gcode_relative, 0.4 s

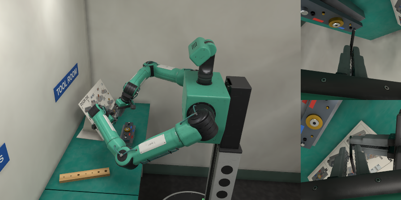R 537 -174 203, 38 -7 -92, 64 74 21, 15. L 562 -167 168, -37 -67 -64, 67 -67 31, 4. Base. Camera 247 1253 1071, 6 -88 -46, -100 -8 3

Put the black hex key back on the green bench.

T1 G91 G1 X-4.6 Y0.3 Z10.9 A0.0 B0.0 C0.0 S24.3
T2 G91 G1 X0.0 Y0.0 Z0.0 A0.0 B0.0 C0.0 S0.0
